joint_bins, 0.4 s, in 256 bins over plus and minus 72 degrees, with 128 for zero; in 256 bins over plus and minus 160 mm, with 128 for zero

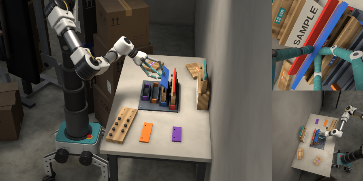R joints 52 49 -96 124 -3 -75 -86, 580 -139 150, 77 0 -64, -64 -1 -77, 4, tips 0 -14 199, 5 3 199, -4 3 199. Torso joints 520. Base. Camera 673 -2067 1381, -10 82 -57, 99 13 0

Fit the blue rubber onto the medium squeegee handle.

148 113 142 109 200 109 101 2 128 128 128 128 128 128 128 128 128 127 128 128 128
